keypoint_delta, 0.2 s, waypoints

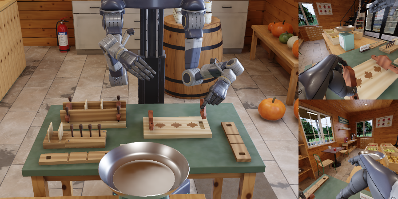R 7 572 1443, 75 65 -12, 14 -34 -93, 96, tips 15 -12 123, 21 106 124, 4 106 125, -13 107 122, -28 104 102. L 254 769 1558, -60 80 -3, 17 17 97, 43, tips 15 -7 124, 15 -86 125, 6 -45 62, -10 -42 56, -22 -41 51. Base. Camera 895, 0 43 90, 100 0 0

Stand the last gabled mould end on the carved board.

R500500500500500500500500500 L511514490475480489490493516t501473497i503527496m500500500r500500500l501501501 B500500500
